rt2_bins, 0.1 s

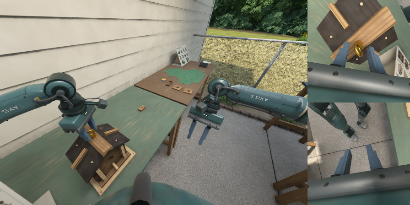R 333 -192 224, -38 33 -86, 65 76 0, 34. L 385 222 241, 0 0 -100, -100 10 0, 41. Base. Head -5 38. Camera 115 -8 588, 78 -7 -62, -9 -100 0

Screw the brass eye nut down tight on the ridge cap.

0 128 128 128 128 128 128 176 128 128 128 128 127 175 161 128 128 128 128 128
